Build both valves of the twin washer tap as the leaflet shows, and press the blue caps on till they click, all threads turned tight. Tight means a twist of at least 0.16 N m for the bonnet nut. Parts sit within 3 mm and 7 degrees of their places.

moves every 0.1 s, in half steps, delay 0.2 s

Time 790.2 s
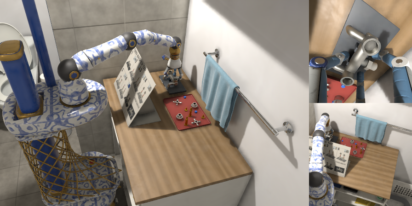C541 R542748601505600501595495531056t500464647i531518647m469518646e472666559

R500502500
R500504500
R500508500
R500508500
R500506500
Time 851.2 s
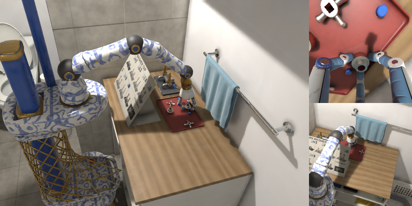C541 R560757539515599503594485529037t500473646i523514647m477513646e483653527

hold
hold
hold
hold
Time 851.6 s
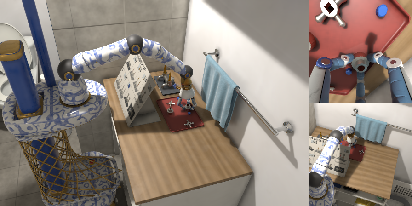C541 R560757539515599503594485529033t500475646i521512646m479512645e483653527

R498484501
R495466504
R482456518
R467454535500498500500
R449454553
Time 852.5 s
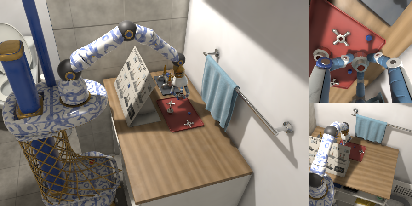C541 R550744549516599503594484530033t500475646i521512646m479512645e474638532

R431460569
R431460569501498504500
R434460572501498504500
R442460578i486493494
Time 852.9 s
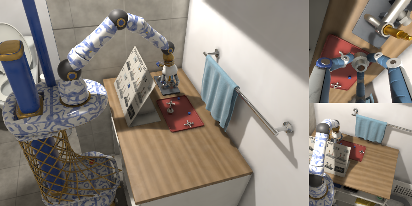C541 R533735566515599503593485533033t500475646i521512646m479512645e464628539

R454460585501498502500
R473460592499496502500
R493464596
R511470595501498502500
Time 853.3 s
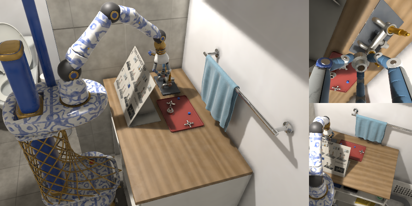C541 R522726583514599504593486534033t500475646i521512646m479512645e454623545

R524478587
R526490574502498499500
R521502556502496499500
R512512532
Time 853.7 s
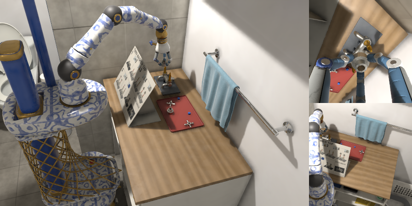C541 R525720603512599504593487535032t500475646i521512646m479512645e455630554

R505518511
R500514500
hold
hold
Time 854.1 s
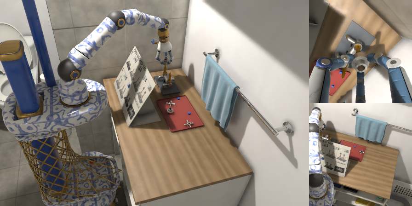C541 R527723609512599504592487536032t500475646i521512646m479512645e459637558

hold
R500500500
R502504499499500502500
R502506499497500505500
R502508499
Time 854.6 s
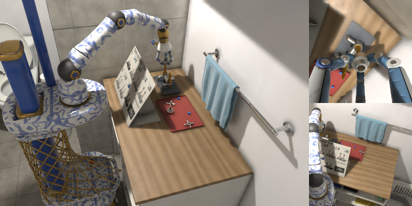C541 R527723609512599504592487536032t500475646i521512646m479512645e458637558

R500510500
R500510500
R500510500
R499510498
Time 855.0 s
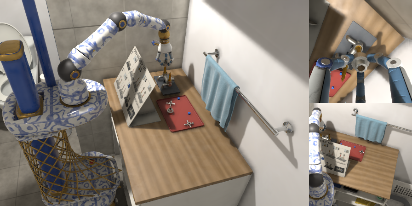C541 R527725609510599503593489536032t500475646i521512646m479512645e460639559

R498510499
R500510500
R500510500
R500510500
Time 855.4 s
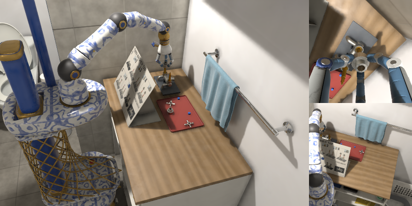C541 R527728608510599503593489536032t500475646i521512646m479512645e460640559

R500510500
R500510500
R499510498
R499510498
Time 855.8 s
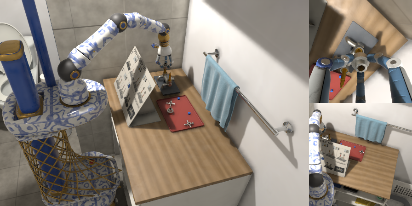C541 R527730609510599503592489536032t500475646i521512646m479512645e461641560

R500510500
R500510500
R500510500
R500510500
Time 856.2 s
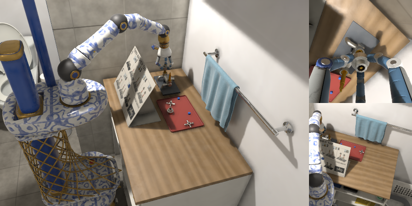C541 R527733608510599503593490536032t500475646i521512646m479512645e461642560

R500510500
R499510498
R499510498
R500510500
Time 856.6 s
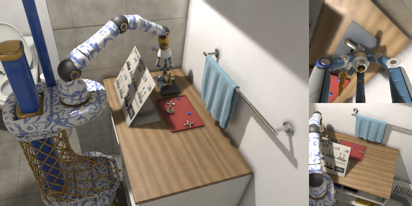C541 R527735609510599503592489536032t500475646i521512646m479512645e461643560

R500510500
R500510500
R500510500
R498508501
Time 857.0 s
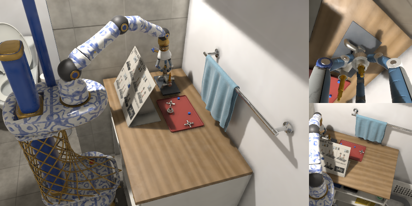C541 R527738609510599503593489536032t500475646i521512646m479512645e462644561

R498508499
R499510498
R500512500
R500498500i486493494m512493495
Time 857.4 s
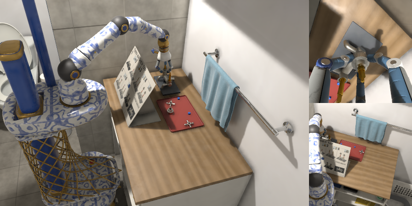C541 R527740609510599503592489536032t500475646i521512646m479512645e462645561

hold
hold
hold
hold
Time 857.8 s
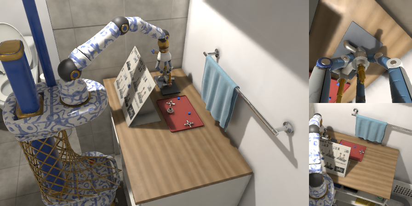C541 R527740609510599503593489536032t500476646i521513646m479512645e462645561

hold
hold
R502500499
hold
R500502500
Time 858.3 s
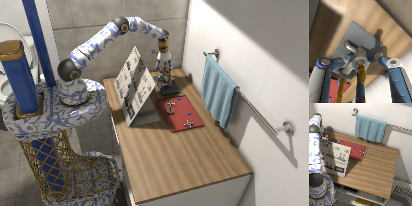C541 R527740609510599503592489536033t500476646i520513646m479512645e462645561

R500504500
R500506500
R500506500
R500506500
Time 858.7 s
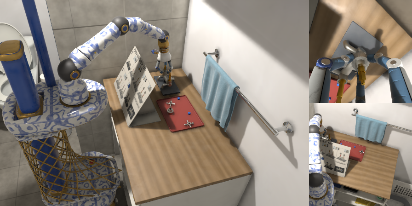C541 R527741609510599503593489536033t500476646i520513646m479512645e462646561

R499506498
R500498500
R500498500
hold
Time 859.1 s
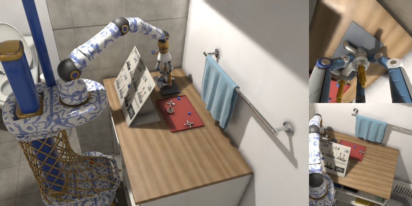C541 R527741609510599503592489536032t500476646i520513646m479512645e463646561

Ri487492494m514494495
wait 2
R500500500500502500500t500508497i490494495m510495496
Rt500503499i496498499m504498499
R500500500500502500500t500499500i500501500m499500500
R500500500500500500500t500499500i501501500m499501500
